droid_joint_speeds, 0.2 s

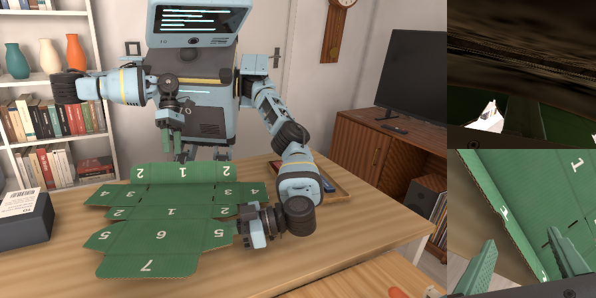R joints 129 17 -88 127 64 -91 30, 434 13 111, 50 17 -85, 86 -21 46, 60. L joints 100 27 -63 34 142 -78 85, 696 189 34, 11 -96 -25, 99 12 -1, 0. Torso joints 302. Base. Camera 1199 280 494, -89 -12 -43, -14 99 2

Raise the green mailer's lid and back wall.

[-0.02, -0.24, 0.31, -0.69, 0.38, -0.37, 0.94, 0.37, 0.01, -0.01, 0.00, -0.03, 0.00, -0.01, 0.00, 1.00, -0.002, 0.000, 0.000, 0.00]
